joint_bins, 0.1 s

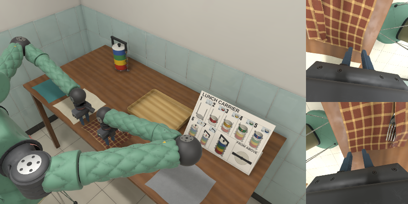R joints 90 41 -109 135 76 -77 6, 498 -88 842, 0 0 -100, 100 0 0, 30. L joints 94 48 -113 137 76 -74 0, 499 143 842, 0 0 -100, -100 0 0, 28. Torso joints 638. Base. Camera 13 -840 1931, 55 49 -68, 66 -75 -1

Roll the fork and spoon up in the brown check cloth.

127 127 127 128 126 128 129 63 127 128 127 128 127 129 128 58 128 128 128 128
